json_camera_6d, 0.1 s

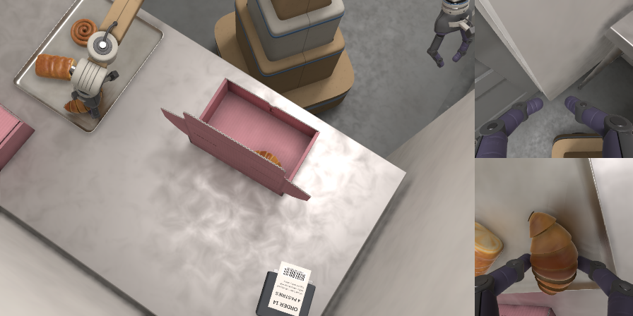R -416 -156 1398, -32 14 94, 49 87 4, 48, tips 0 -33 146, 0 32 146. L 543 -254 1313, 19 68 70, -94 33 -7, 26, tips 0 22 146, 0 -21 146. Base. Camera 1360, -1 -22 -98
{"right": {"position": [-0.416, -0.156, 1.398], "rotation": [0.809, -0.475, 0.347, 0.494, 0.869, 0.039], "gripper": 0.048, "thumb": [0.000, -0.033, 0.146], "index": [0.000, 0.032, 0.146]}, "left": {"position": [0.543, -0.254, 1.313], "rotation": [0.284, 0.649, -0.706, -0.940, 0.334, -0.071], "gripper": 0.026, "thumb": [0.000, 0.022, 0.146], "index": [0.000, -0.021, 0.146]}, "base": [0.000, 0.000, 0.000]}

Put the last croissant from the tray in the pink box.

{"right": {"position": [-0.416, -0.156, 1.398], "rotation": [0.809, -0.475, 0.347, 0.494, 0.869, 0.039], "gripper": 0.033, "thumb": [0.000, -0.029, 0.145], "index": [0.000, 0.028, 0.145]}, "left": {"position": [0.543, -0.254, 1.313], "rotation": [0.285, 0.648, -0.706, -0.940, 0.334, -0.073], "gripper": 0.026, "thumb": [0.000, 0.022, 0.146], "index": [0.000, -0.021, 0.146]}, "base": [0.000, 0.000, 0.000]}
